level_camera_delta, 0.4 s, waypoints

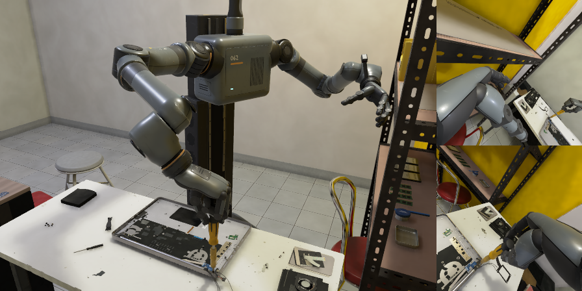R -7 415 599, 7 100 -1, 98 -7 -16, 7, tips 17 29 123, 25 60 125, 6 45 63, -14 43 56. L 449 288 1006, -76 38 -52, -60 -12 79, 96, tips 17 13 122, 29 -106 124, 6 -107 125, -18 -107 121. Camera 582, 0 38 92, 100 -1 0

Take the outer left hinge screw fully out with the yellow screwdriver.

R499493499500514500493t504518494i498482492m500500501r500500500 L500500500
